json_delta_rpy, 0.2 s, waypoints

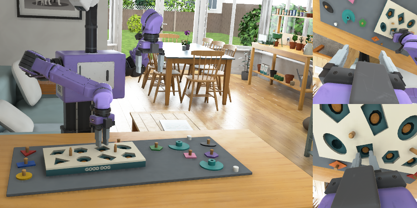R 558 -127 70, 0 0 -100, 27 -96 0, 26. L 531 95 366, 0 0 -100, 0 -100 0, 94. Base. Camera 1970 -671 658, -84 47 -26, 48 88 5

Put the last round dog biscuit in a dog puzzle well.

{"right": {"position": {"x": -25.8, "y": 7.4, "z": 6.3}, "rotation": {"roll": -0.5, "pitch": -0.2, "yaw": -3.8}}, "left": {"position": {"x": -0.3, "y": -0.3, "z": 0.3}}}
